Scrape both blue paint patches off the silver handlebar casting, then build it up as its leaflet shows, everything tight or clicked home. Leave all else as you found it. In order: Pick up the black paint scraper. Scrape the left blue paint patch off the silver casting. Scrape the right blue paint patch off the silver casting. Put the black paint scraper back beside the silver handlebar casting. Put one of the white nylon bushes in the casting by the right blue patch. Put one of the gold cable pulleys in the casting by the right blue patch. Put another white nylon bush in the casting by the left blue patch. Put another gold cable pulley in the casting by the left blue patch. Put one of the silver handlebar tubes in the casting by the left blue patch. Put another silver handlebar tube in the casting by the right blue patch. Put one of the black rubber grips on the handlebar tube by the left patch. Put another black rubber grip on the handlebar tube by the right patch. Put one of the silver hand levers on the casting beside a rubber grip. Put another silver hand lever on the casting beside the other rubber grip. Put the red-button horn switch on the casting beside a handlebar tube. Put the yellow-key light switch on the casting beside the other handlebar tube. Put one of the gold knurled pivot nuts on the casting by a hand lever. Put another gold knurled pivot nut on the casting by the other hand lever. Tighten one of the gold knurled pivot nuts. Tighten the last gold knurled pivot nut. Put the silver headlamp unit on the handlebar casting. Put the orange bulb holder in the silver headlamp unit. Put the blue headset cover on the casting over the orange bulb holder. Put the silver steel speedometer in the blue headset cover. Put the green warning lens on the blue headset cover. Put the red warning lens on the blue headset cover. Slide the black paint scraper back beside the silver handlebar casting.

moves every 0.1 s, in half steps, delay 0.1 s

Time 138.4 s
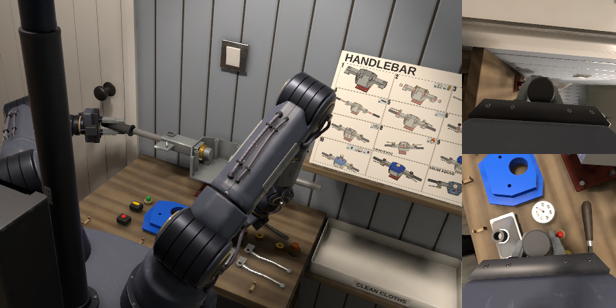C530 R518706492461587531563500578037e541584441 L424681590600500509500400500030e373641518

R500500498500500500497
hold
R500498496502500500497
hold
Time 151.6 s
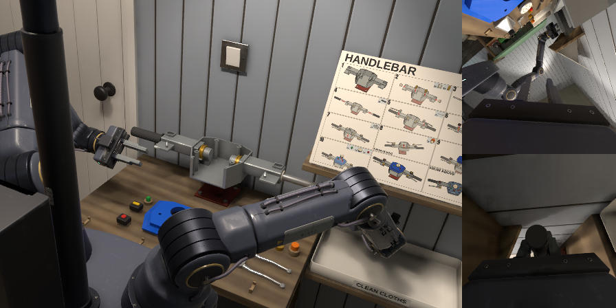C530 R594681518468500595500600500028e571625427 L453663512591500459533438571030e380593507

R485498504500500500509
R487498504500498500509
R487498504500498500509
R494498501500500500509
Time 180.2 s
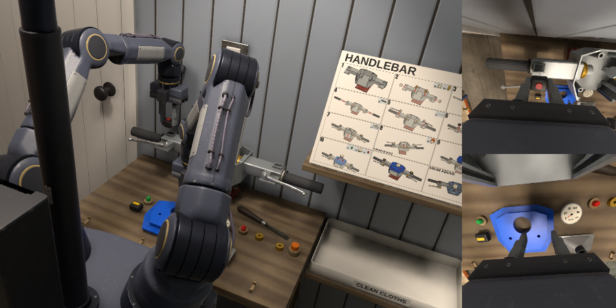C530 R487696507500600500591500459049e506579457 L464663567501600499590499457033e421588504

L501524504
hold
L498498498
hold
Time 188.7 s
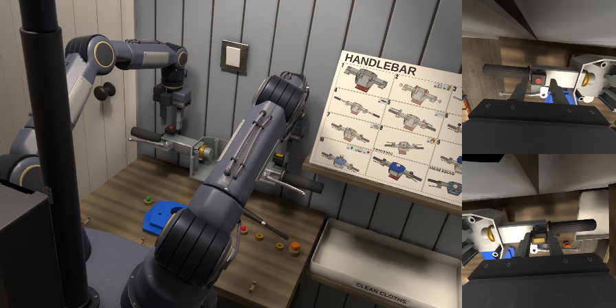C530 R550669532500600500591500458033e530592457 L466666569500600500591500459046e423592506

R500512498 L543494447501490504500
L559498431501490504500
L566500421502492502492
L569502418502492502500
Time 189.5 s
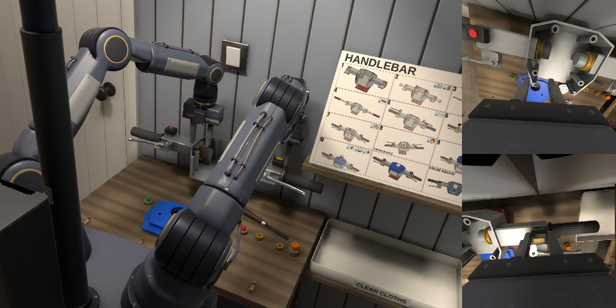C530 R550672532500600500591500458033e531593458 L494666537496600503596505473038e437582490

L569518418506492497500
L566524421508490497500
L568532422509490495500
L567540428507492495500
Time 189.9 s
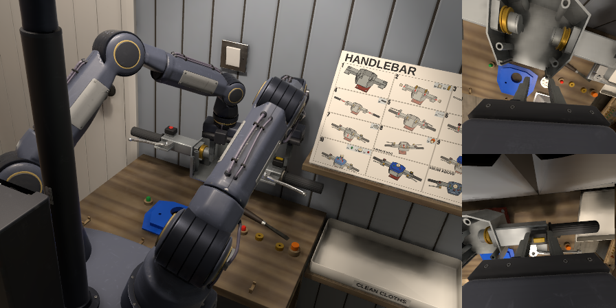C530 R550672532500600500591500458033e531593458 L509672520498600508598504480038e447581481

L569546432507492493500
L570552436505492493500e553534476
L568556442503492494500
L569562446501492494500
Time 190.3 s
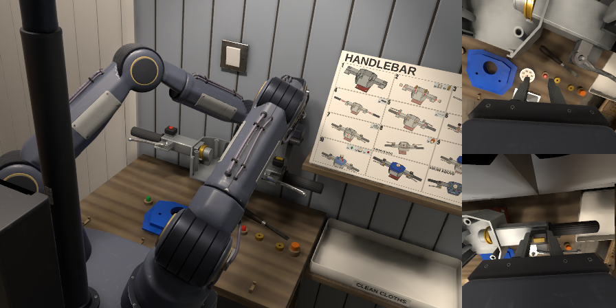C530 R550672532500600500591500458033e531593458 L525683506501599512599501486038e459588475

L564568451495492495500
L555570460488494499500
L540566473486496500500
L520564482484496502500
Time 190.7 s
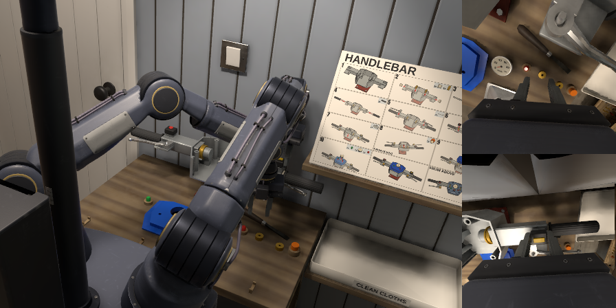C530 R550672532500600500591500458033e531593458 L537699497501600505600499491038e470604474

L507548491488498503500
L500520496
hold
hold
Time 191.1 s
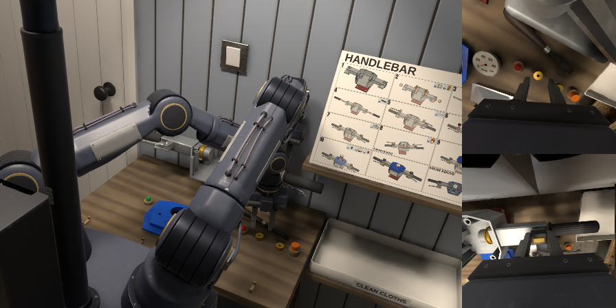C530 R550672532500600500591500458033e531593458 L538705496500600500600500492038e472610475

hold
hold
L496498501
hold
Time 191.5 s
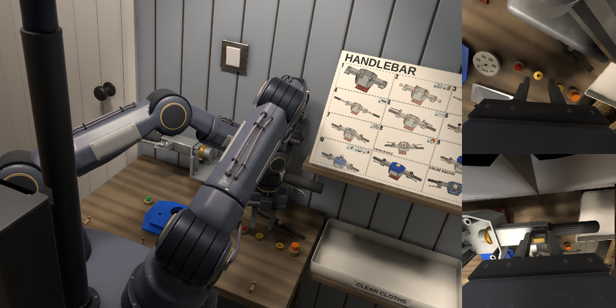C530 R550672532500600500591500458033e531593458 L538705496500600500600500492038e472610475

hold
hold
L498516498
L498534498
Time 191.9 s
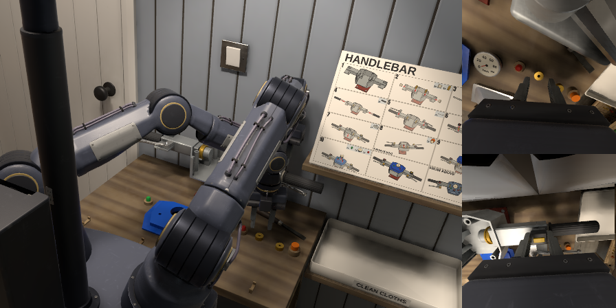C530 R550672532500600500591500458033e531593458 L538707496500600500600500492038e472611476

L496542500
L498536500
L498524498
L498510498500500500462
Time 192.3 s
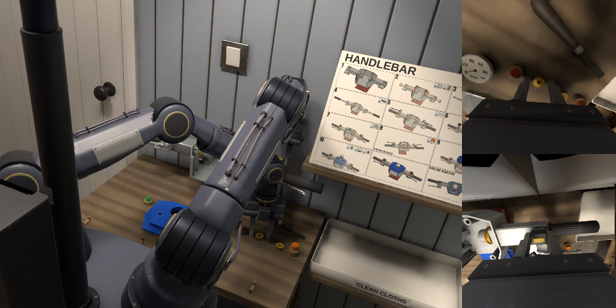C530 R550672532500600500591500458033e531593458 L538715496500600500600500492038e474616476

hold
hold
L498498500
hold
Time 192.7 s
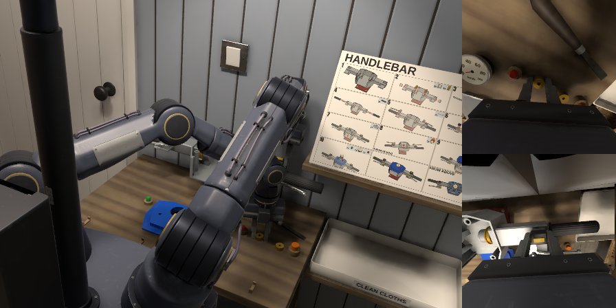C530 R550672532500600500591500458033e531593458 L538715496500600499600500492023e474616476

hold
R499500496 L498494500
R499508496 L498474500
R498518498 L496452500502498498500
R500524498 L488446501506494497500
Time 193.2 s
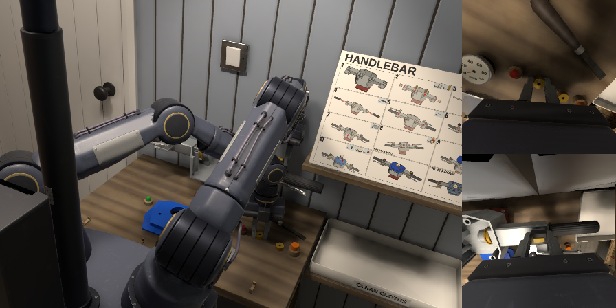C530 R550672532500600500591500458033e531593458 L538711496500600500600500492022e473612476

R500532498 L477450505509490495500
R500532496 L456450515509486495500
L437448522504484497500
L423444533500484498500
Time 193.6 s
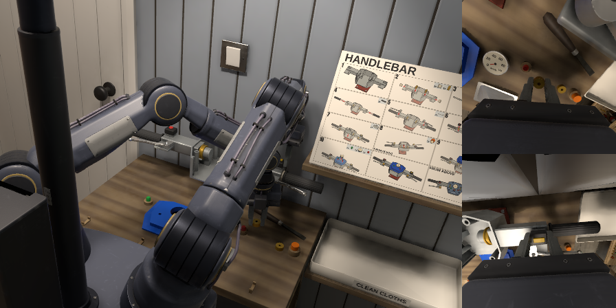C530 R550672532500600500591500459033e531594458 L533702498503600505600497499022e468601474

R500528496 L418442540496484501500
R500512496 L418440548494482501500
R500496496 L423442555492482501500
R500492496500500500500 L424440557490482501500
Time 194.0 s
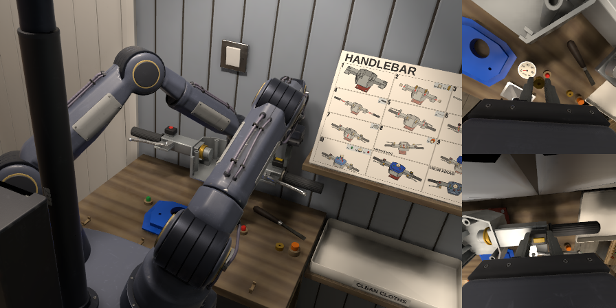C530 R550672532500600500591500459033e531593458 L514688508503600503599496514022e451584480

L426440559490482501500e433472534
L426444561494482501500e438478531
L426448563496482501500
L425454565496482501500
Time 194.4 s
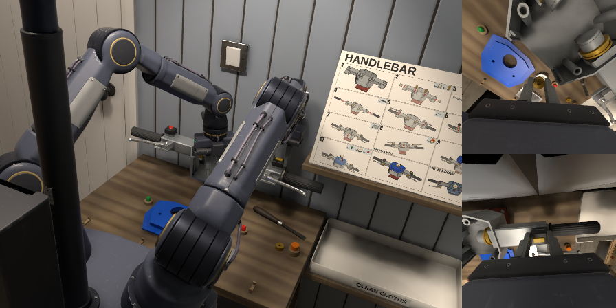C530 R550672532500600500591500459033e531593458 L500677520503600498597497526022e440579485

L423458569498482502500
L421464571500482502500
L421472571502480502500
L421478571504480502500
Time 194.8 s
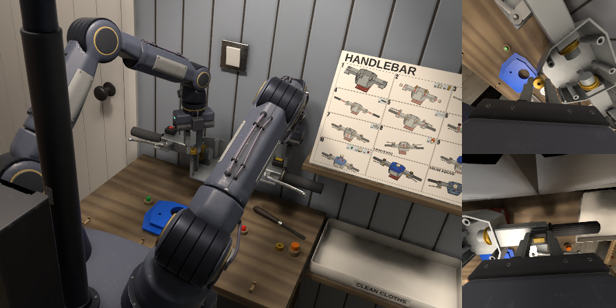C530 R550672532500600500591500459033e531593458 L481667537503600496591499541022e427576489

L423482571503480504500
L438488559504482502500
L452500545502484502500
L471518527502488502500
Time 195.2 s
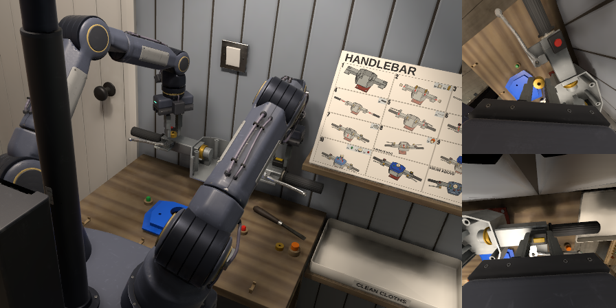C530 R550672532500600500591500459033e531593458 L466664552501600499585500553022e422577493

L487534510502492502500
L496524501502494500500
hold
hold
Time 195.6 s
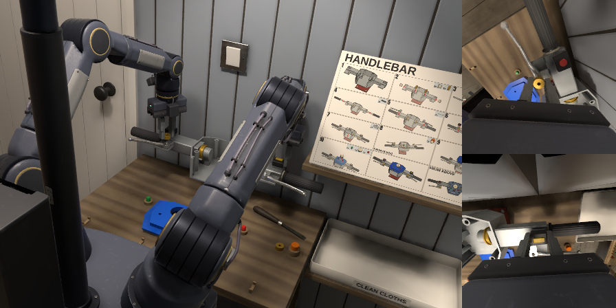C530 R550672532500600500591500459033e531593458 L463670555500600499581500558022e423579495

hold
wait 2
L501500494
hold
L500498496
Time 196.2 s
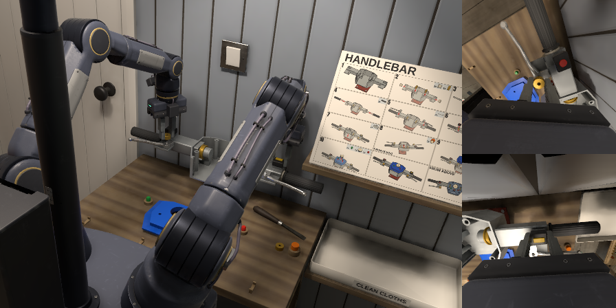C530 R550672532500600500591500459033e531593458 L464670555500600499581500558022e423579495

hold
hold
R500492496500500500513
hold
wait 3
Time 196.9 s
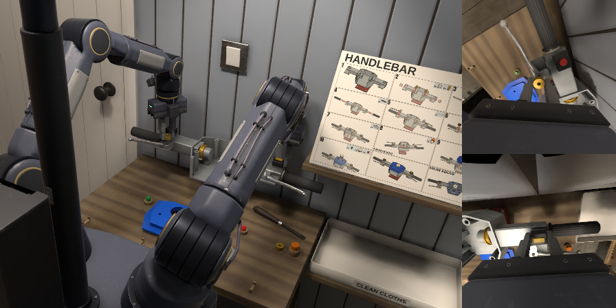C530 R550672532500600500591500459038e531593458 L464670554500600499581500558022e423579494

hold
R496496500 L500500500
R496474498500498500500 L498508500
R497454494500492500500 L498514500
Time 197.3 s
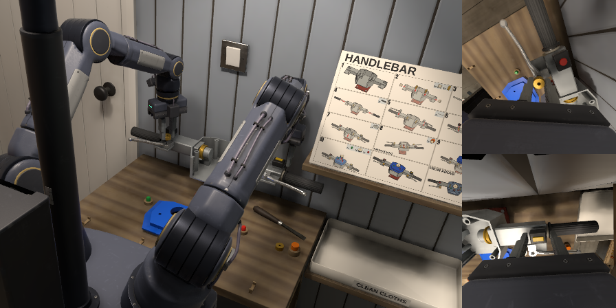C530 R550671532500600500591500459046e531592457 L464670555500600499581500558022e424580495

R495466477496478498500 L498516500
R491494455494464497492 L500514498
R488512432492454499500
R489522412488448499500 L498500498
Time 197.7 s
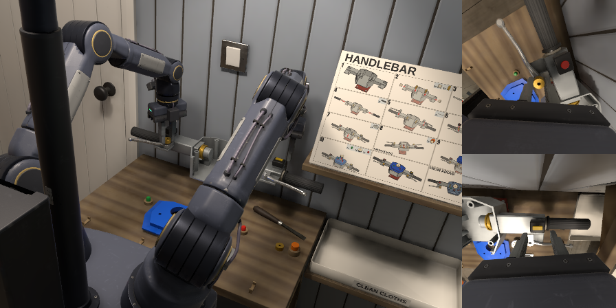C530 R549666525501600497598498478046e531585451 L464674555500600499581500558022e424581496

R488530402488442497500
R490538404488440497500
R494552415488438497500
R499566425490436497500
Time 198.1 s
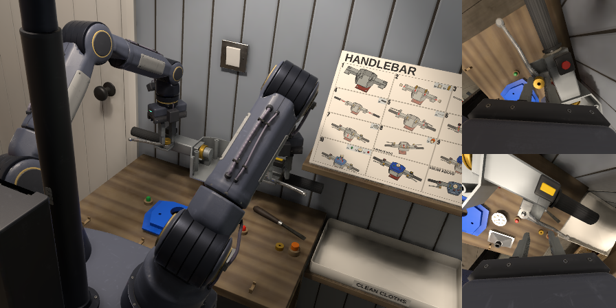C530 R547674505507599490597495522038e533578441 L464674555500600499581500558022e424581496

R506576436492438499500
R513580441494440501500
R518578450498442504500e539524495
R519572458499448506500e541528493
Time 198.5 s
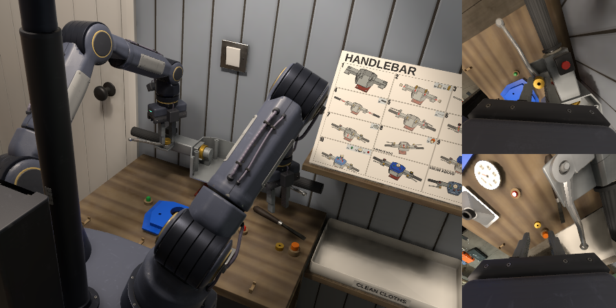C530 R548689493512599489580497560038e537580439 L464674555500600499581500558022e424581496

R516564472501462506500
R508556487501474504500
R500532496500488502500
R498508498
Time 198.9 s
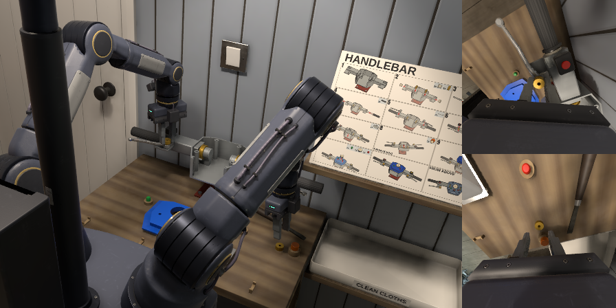C530 R552705487510599493557500582038e545587440 L464674555500600500581500558022e424581496

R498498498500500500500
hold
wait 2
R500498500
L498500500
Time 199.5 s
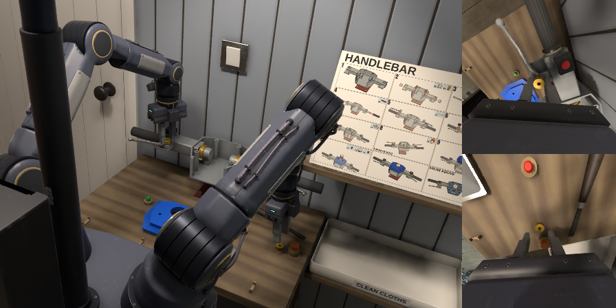C530 R552705487510599493557500582038e545587440 L464674555500600500581500558022e424581496

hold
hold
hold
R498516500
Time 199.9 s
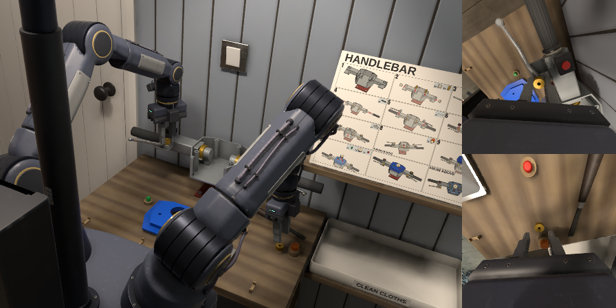C530 R552705487510599493557500582038e545587440 L464674555500600499581500558022e424581496

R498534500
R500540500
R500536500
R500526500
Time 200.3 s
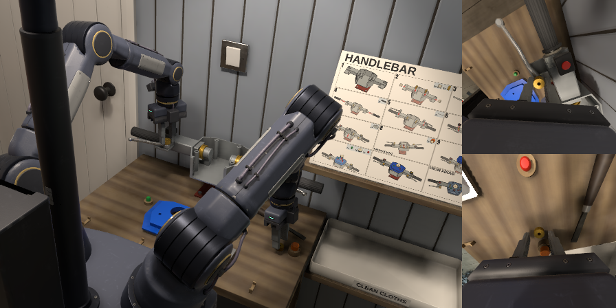C530 R552713487510599493557501582038e546592444 L464674555500600499581500558022e424581496

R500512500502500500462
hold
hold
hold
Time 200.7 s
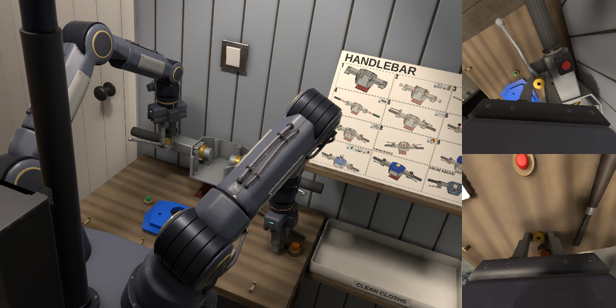C530 R552715487510599493557500582035e546593445 L464674555500600499581500558022e424581496

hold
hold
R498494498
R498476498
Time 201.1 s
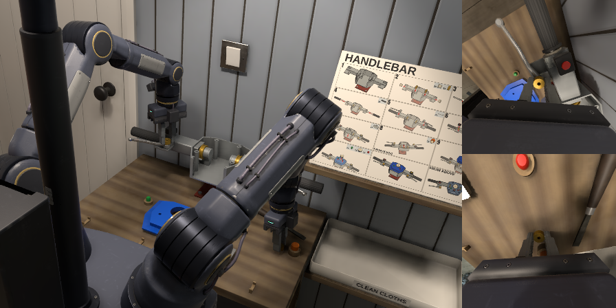C530 R552714487510599493557500582022e546593445 L464674555500600499581500558022e424581496

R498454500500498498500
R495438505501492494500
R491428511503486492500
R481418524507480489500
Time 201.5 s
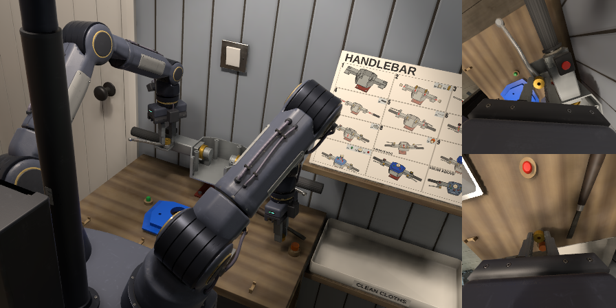C530 R551704488513599495553498585022e544587441 L464674555500600499581500558022e424581496

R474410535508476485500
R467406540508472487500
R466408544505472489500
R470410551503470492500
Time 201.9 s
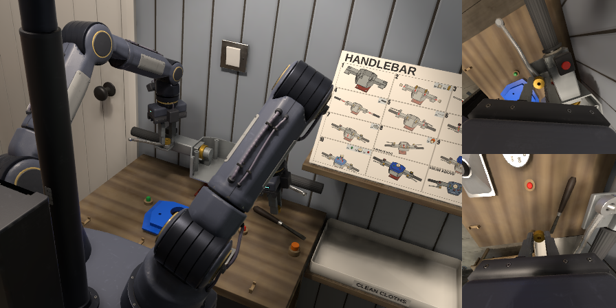C530 R545682497523597505533488594022e535575434 L464674555500600499581500558022e424581496

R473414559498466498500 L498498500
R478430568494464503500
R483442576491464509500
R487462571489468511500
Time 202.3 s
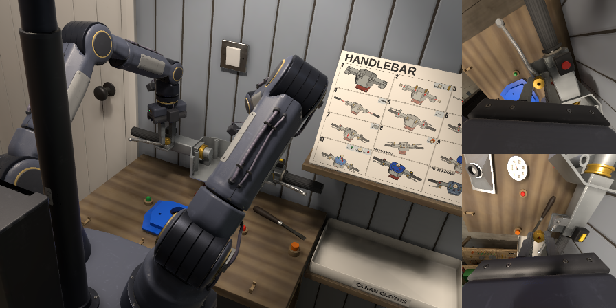C530 R540668510521598507511491599022e534574435 L464674555500600499581500558022e424581496

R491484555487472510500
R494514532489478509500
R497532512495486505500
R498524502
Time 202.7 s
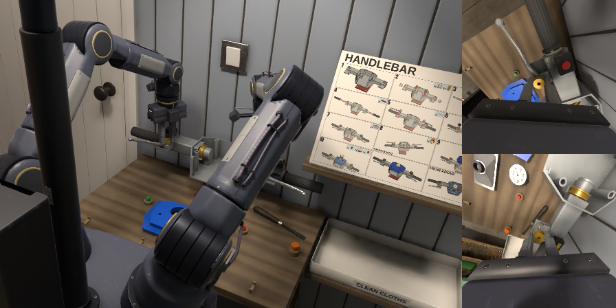C530 R539668520512599501491500600022e536583446 L464674555500600499581500558022e424581496

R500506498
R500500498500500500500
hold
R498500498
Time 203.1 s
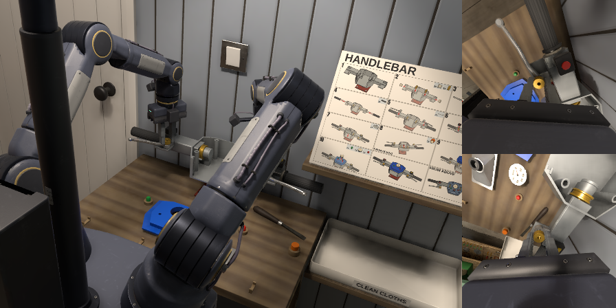C530 R539669520512599501490500600022e536584446 L464674555500600499581500558022e424581496

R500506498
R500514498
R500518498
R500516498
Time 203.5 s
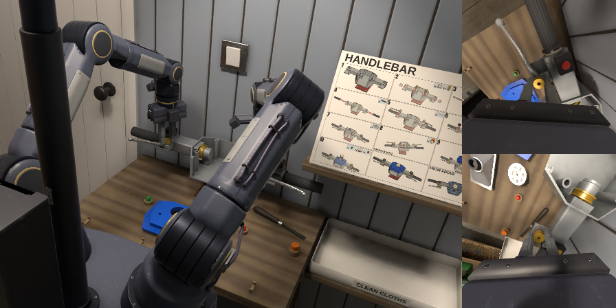C530 R539672520512599501490500600022e536585447 L464674555500600499581500558022e424581496

hold
R498500498
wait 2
R498502498 L498502500
R498506498500508500500 L498506500500508500500
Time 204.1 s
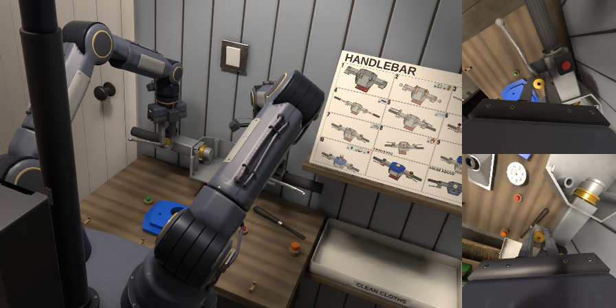C530 R539673520512599501490500600022e536585447 L464674555500600499581500558022e424581496

R500506498500546502500 L498504500500546500500
R500504498501586506500 L498504500502588500500
R500506498503602508500 L498504500500604500500
R500506498503610506500 L498504500500612500500
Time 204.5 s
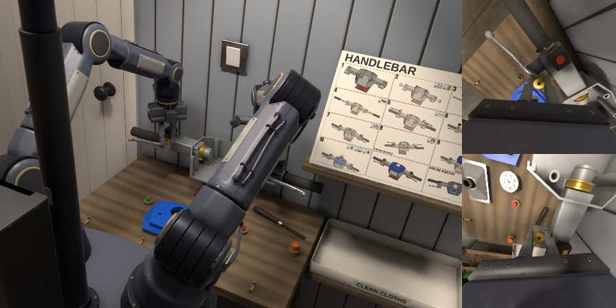C530 R539674520509600497532500595022e534586449 L464674555500600499598500519022e421582498

R500506498503610506500e495504507 L498504500500612500500
R500506498505606505500 L498504500500608500500
R500506498508610503500 L498504500500612500500
R500506496506608503500 L498504500500610500500
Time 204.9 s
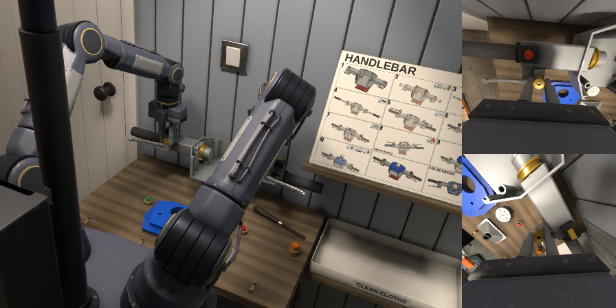C530 R539674521502600497591500542022e532585450 L464674555499600499580500440022e416584501

R499506496504608500500 L498504500500610500500
R499506496502608500500 L498504500500608500500
R499506496502610500500 L498504502500610500500
R499506496500610500500 L498504502500612500500
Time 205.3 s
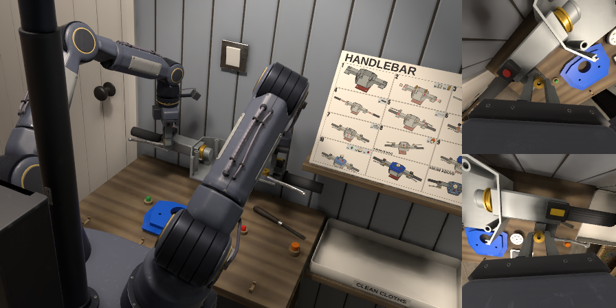C530 R539674521500600500592500462022e527582450 L464674555499600500510500400022e412586504

R498506498500608500500 L498504502500610500500
R498506498500608500500 L498504502500608500500
R498506498500608502500 L498504502500608500500
R498506498500608502500 L498504502500610500500
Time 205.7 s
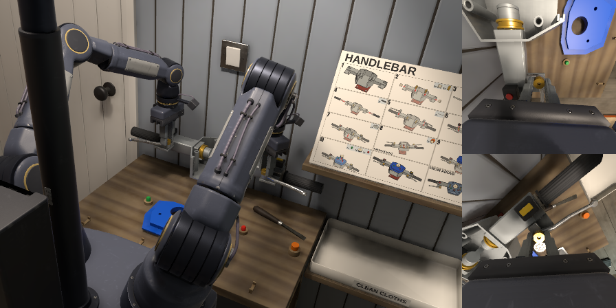C530 R539674520500600500545500411022e523581452 L464674555499600500442500419022e409588506

R498506498500608500500 L498504502500612500500e478524517
R498506498500608500500 L498504502500610500500
R498506498500608500500 L498504502500608500500
R498506500500608500500 L498504502500602500500
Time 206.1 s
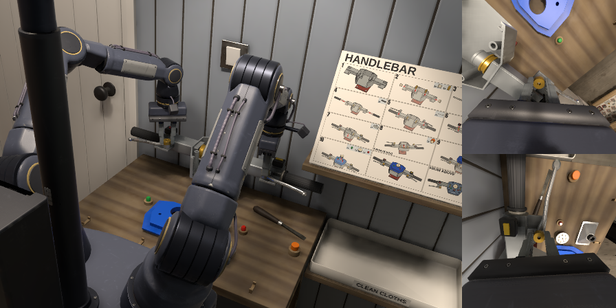C530 R539674520500600500466500406022e517580454 L464674554500600500401500488022e405592509

R498506500500608500500 L498504502500564498500
R498506500500604500500 L498504502500524500500
R498506500500566500500
hold
